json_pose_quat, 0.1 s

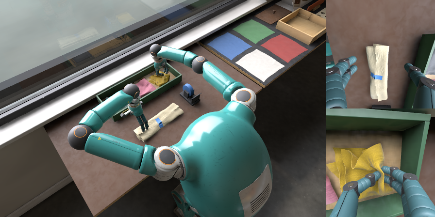R 693 -247 38, 0 -23 -97, 0 -97 23, 0, tips 0 -7 143, 12 9 145, -12 8 145. L 426 140 134, -1 -1 -100, 100 -2 -1, 108, tips 0 63 146, 12 -62 147, -12 -62 147. Base. Camera -185 440 1119, 48 -37 -80, -63 -78 -2
{"right": {"position": [0.693, -0.247, 0.038], "rotation": [0.116, 0.993, -0.002, -0.002], "gripper": 0.000, "thumb": [0.000, -0.007, 0.143], "index": [0.012, 0.009, 0.145], "middle": [-0.012, 0.008, 0.145]}, "left": {"position": [0.426, 0.140, 0.134], "rotation": [0.001, 0.716, 0.698, -0.009], "gripper": 0.108, "thumb": [0.000, 0.063, 0.146], "index": [0.012, -0.062, 0.147], "middle": [-0.012, -0.062, 0.147]}, "base": [0.000, 0.000, 0.000]}

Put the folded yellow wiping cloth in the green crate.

{"right": {"position": [0.694, -0.247, 0.037], "rotation": [0.121, 0.993, -0.002, -0.001], "thumb": [0.000, 0.002, 0.139], "index": [0.012, 0.000, 0.141], "middle": [-0.012, 0.001, 0.142]}, "left": {"position": [0.426, 0.141, 0.134]}}
